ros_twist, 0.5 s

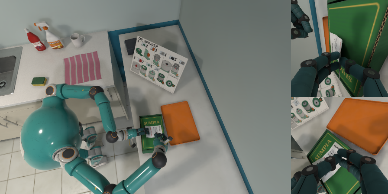R 635 -325 152, 36 58 -73, 44 -79 -42, 0, tips 0 -5 145, 12 4 147, -12 5 146. L 566 -255 105, 84 -8 -54, -52 18 -84, 0, tips 0 7 145, 12 -7 146, -12 -6 146. Base. Camera 486 -545 1164, 15 44 -89, 92 -39 -4

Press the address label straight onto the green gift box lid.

right_twist: {linear: {x: 0.029, y: 0.086, z: -0.076}, angular: {x: 0.00, y: 0.00, z: -0.03}}
right_gripper: {position: 0.000}
right_thumb: {thumb_x: 0.000, thumb_y: 0.000, thumb_z: 0.000}
right_index: {index_x: 0.000, index_y: 0.000, index_z: 0.000}
right_middle: {middle_x: 0.000, middle_y: 0.000, middle_z: 0.000}
left_twist: {linear: {x: 0.001, y: 0.003, z: 0.000}, angular: {x: 0.00, y: 0.00, z: -0.04}}
left_gripper: {position: 0.000}
left_thumb: {thumb_x: 0.000, thumb_y: 0.000, thumb_z: 0.000}
left_index: {index_x: 0.000, index_y: 0.000, index_z: 0.000}
left_middle: {middle_x: 0.000, middle_y: 0.000, middle_z: 0.000}
cmd_vel: {linear: {x: 0.000, y: 0.000}, angular: {z: 0.000}}
